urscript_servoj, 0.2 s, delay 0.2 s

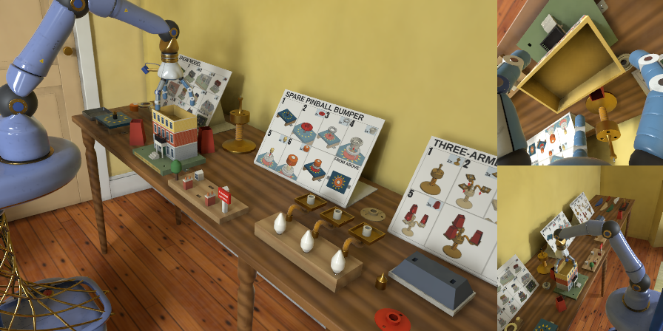R joints 10 28 8 86 -4 65 -19, 594 -33 214, 0 0 -100, 95 31 0, 133, tips 0 -75 146, 65 37 146, -65 38 146. Torso joints 534. Base. Camera -176 -1344 701, 59 67 -44, 76 -65 4
servoj([0.1702, 0.4858, 0.1464, 1.5012, -0.0771, 1.1332, -0.3292])
rq_move(16)
set_thumb([0.000, -0.075, 0.146])
set_index([0.065, 0.037, 0.146])
set_middle([-0.065, 0.038, 0.146])
set_torso([0.534])
set_base([0.000, 0.000, 0.0000])

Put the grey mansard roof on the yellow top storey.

servoj([0.1614, 0.4879, 0.0799, 1.4477, -0.0408, 1.1799, -0.1140])
rq_move(11)
set_thumb([0.000, -0.076, 0.146])
set_index([0.066, 0.038, 0.146])
set_middle([-0.066, 0.038, 0.146])
